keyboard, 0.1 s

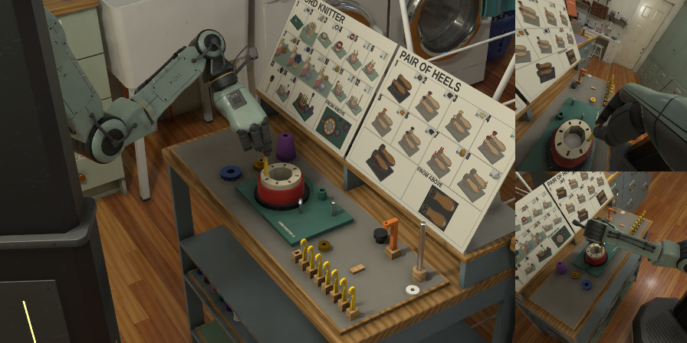R -37 1023 1600, 23 97 8, 38 -2 -92, 0, tips 19 48 148, 22 67 150, 8 54 76, -14 51 68. Base. Camera 1202, -3 56 83, 100 5 0

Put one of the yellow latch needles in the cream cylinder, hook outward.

> f3 e1 thumb 2 0 0 index 0 -1 -1
